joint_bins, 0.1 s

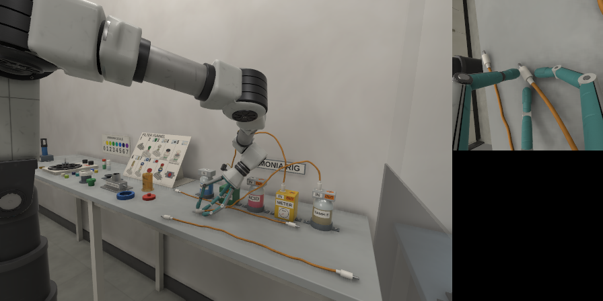R joints 80 30 -107 69 133 -77 69, 509 -100 16, -50 46 -73, 54 -50 -68, 28, tips 0 -21 199, 18 9 199, -18 9 199. Torso joints 448. Base. Camera -36 -650 358, 77 62 -14, 63 -77 3

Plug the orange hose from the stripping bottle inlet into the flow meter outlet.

128 128 128 128 128 128 128 42 128 128 128 128 128 128 128 128 128 128 128 128 128
